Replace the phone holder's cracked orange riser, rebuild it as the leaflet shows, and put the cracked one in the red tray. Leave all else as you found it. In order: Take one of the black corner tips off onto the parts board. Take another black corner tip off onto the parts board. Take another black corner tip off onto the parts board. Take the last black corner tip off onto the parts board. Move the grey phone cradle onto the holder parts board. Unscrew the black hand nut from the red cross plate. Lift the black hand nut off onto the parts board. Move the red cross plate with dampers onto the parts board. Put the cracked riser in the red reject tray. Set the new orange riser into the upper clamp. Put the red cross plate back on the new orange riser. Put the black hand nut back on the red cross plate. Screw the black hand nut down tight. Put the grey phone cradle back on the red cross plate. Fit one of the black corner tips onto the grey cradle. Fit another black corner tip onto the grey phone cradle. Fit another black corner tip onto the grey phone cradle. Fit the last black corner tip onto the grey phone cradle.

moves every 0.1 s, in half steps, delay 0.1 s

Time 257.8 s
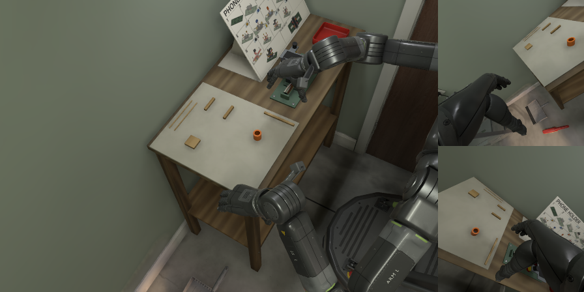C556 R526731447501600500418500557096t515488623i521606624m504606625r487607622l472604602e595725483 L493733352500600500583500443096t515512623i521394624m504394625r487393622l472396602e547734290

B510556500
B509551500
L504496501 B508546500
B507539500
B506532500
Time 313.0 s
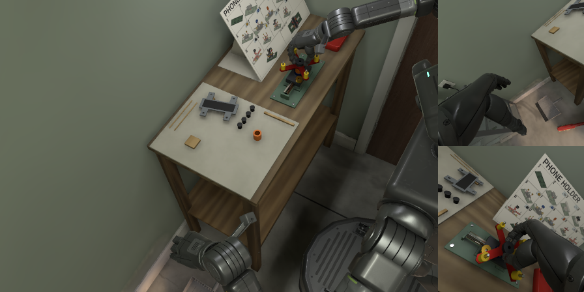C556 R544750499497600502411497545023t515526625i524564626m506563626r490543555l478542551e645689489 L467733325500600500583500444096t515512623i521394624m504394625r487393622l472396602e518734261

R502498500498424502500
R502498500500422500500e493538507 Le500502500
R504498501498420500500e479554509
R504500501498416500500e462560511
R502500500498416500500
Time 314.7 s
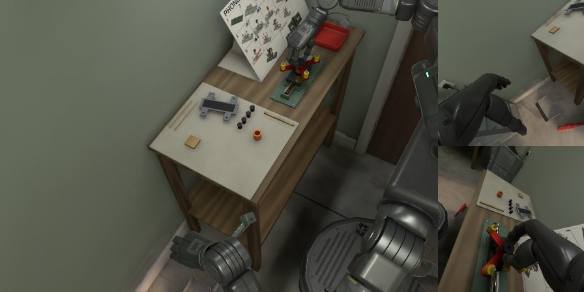C556 R544749499497600498415496447026t514524625i524566626m507565626r490543555l478542551e638702491 L467733325500600500583500443096t515512623i521394624m504394625r487393622l472396602e518735261

R502496498500588500500t501495500i500507500m500507500r500499501l500499501
R502496498500586502500t500494500i500509500m499510499r500497503
R500498498500584502500t500497500i500506500m499506499r500499505l501498505
R500498498500584502500i500501500r500499504l501499503e502484498
R498498500500584500500t500501500m500499500r500499506l501499506
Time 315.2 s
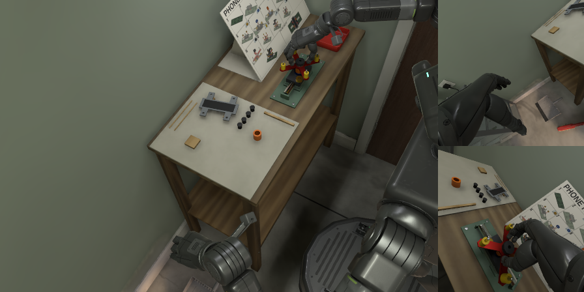C556 R545750499497600501401496513041t515518625i524575626m506575625r490541558l478540553e648699490 L467733325500600500583500444096t515512623i521394624m504394625r487393622l472396602e518735261

R498496500500586500500r500499505e469478504
R500498500500590500500r500500504
R500498500500604500500r500500502l500500502
R500498502500618500500
R498498502500628500500e375474496
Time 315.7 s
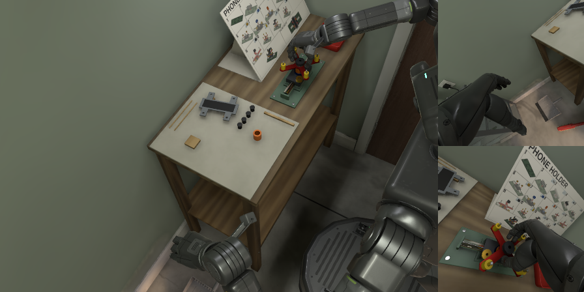C556 R545749499497600502436497577040t515519625i524574626m506574625r490540565l479539559e640695491 L467733325500600500583500444096t515512623i521394624m504394625r487393622l472396602e517735261

R500500502500632498500
R500500500500634498500
R502504498499632496500e371478467
R502502498499632496500e379450454
R502496500500630498500e391450450
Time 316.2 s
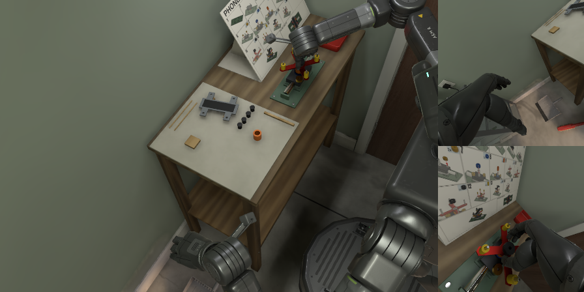C556 R544750499501600503538497592040t515519625i524574626m506574625r490540566l479539560e611691488 L467733325500600500583500443096t515512623i521394624m504394625r487393622l472396602e518735261

R502496498500606498500e417472457
R502492498500578500500
R504496499500542500500
Re487502494
hold
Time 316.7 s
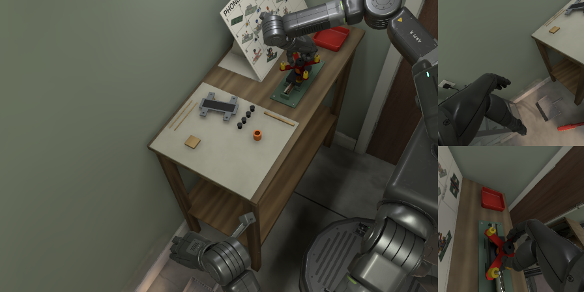C556 R545749499504600502592496538040t515519625i524574626m506574625r490540566l479539560e594685480 L466733325500600500583500444096t515512623i521394624m504394625r487393622l472396602e518734261

R500496500
hold
hold
Rt500503500i500496500m500498500
R504498502500496500500t500509500i500490500m500492500
